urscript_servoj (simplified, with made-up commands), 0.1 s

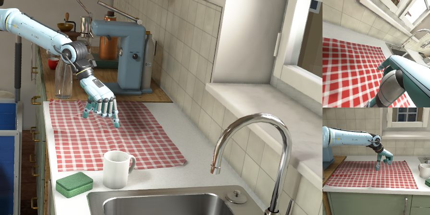R joints -48 6 22 74 1 41 -1, 728 566 85, 0 0 -100, 67 74 0, 83, tips 18 -13 147, 18 123 148, 8 52 88, -12 48 79, -25 47 71. Camera 2249 284 711, -89 30 -34, 28 95 11
servoj([-0.8295, 0.0989, 0.3905, 1.2934, 0.0201, 0.7077, -0.0164])
rq_move(70)
set_thumb([0.018, -0.013, 0.147])
set_index([0.018, 0.123, 0.148])
set_middle([0.008, 0.052, 0.088])
set_ring([-0.012, 0.048, 0.079])
set_little([-0.025, 0.047, 0.071])

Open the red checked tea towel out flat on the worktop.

servoj([-0.7724, 0.1988, 0.3758, 1.2073, 0.0247, 0.7031, -0.0342])
rq_move(71)
set_index([0.018, 0.124, 0.148])
set_middle([0.008, 0.051, 0.088])
